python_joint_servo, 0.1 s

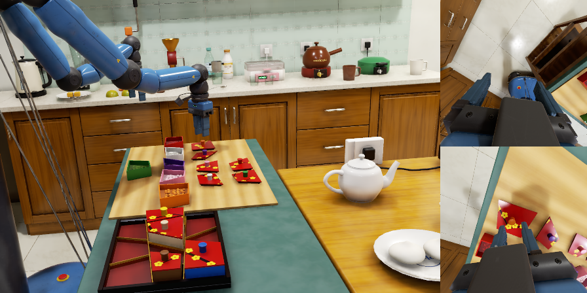R joints -12 36 53 0 -89 5, 630 -103 70, 0 0 -100, 11 -99 0, 34. L joints 10 24 92 0 -115 -10, 555 299 167, 0 0 -100, 0 -100 0, 94. Torso joints 694. Base. Camera -232 -1492 531, 53 79 -31, 82 -57 -5
right.servo_j([-0.203, 0.634, 0.917, -0.001, -1.555, 0.092])
right.gripper.move(0.034)
left.servo_j([0.172, 0.410, 1.598, -0.001, -2.008, -0.173])
left.gripper.move(0.094)
torso.move(0.694)
base.move(0.000, 0.000, 0.000)

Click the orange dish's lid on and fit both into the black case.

right.servo_j([-0.208, 0.650, 0.882, 0.002, -1.531, 0.097])
